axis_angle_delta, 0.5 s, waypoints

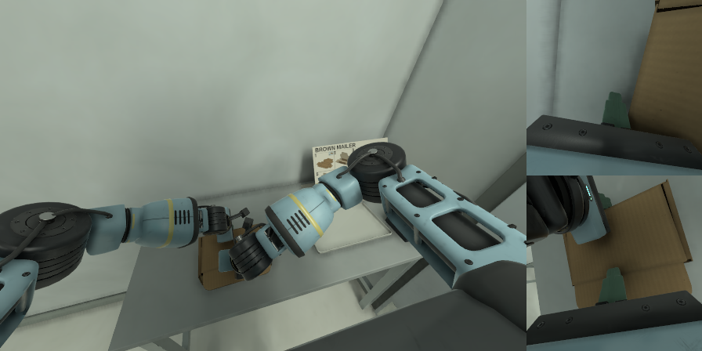R 414 -6 95, 45 18 -88, -1 -98 -21, 0. L 582 -3 39, 49 -18 -85, -87 1 -50, 0. Base. Head -15 37. Camera 134 -22 627, 77 -20 -61, -25 -97 0

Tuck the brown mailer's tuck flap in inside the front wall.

right position: -5.4 0.1 -0.8; rotation: 0.06 0.98 0.18 8.8
left position: -0.1 0.0 0.1; rotation: -0.04 -1.00 0.00 4.6; gripper: 0.0
base: 0.0 0.0 0.0
head: 0.1 0.0
